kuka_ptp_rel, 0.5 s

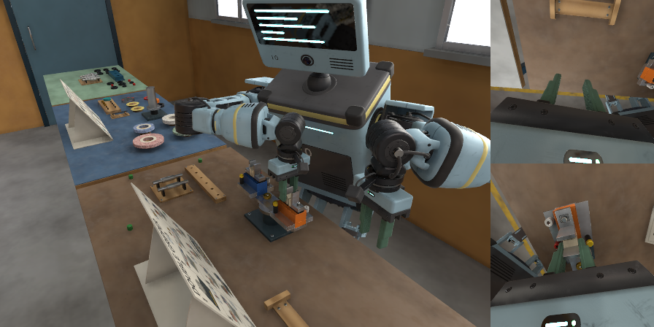R joints 123 7 -87 117 -81 91 40, 312 32 153, 0 -1 -100, 94 -35 0, 24. L joints 131 64 -87 114 103 -103 24, 433 319 229, 1 1 -100, -47 -88 -1, 43. Torso joints 425. Base. Camera 1026 478 701, -68 -57 -47, -63 77 -3

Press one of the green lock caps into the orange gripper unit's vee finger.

R: PTP_REL {A1 0.09, A2 0.09, A3 0.03, A4 -0.02, A5 0.10, A6 0.14, A7 -0.07}
R: GRIP(39.5)
L: PTP_REL {A1 0.03, A2 -0.02, A3 0.01, A4 0.05, A5 0.02, A6 -0.02, A7 0.07}
